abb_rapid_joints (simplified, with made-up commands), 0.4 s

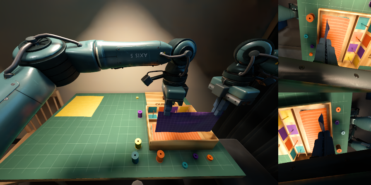R joints 109 67 -85 114 -73 107 134, 378 -299 1017, 0 0 -100, -99 -12 0, 2. L joints 114 -4 -91 79 -65 92 167, 379 -110 1017, -1 1 -100, 99 -12 -1, 2. Torso joints 308. Base. Head -1 31. Camera 119 -1 1260, 86 -1 -52, -2 -100 0
T_ROB_R: MoveAbsJ [109.4,66.9,-85.4,114.3,-73.1,107.2,133.5], v10, fine, tool0;
T_ROB_R: g_MoveTo 1.7;
T_ROB_L: MoveAbsJ [114.4,-4.5,-91.4,79.2,-65.0,91.8,166.7], v10, fine, tool0;
T_ROB_L: g_MoveTo 1.7;
Set_torso [308.2];
Set_base [0.0,0.0,0.0];
Set_head [-0.9,31.0];

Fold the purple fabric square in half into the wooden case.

T_ROB_R: MoveAbsJ [105.7,68.9,-86.8,117.9,-76.3,103.1,133.9], v100, fine, tool0;
T_ROB_R: g_MoveTo 0.0;
T_ROB_L: MoveAbsJ [111.8,-4.1,-93.8,83.0,-67.2,88.0,168.9], v100, fine, tool0;
T_ROB_L: g_MoveTo 0.0;
Set_base [0.2,0.3,0.0];
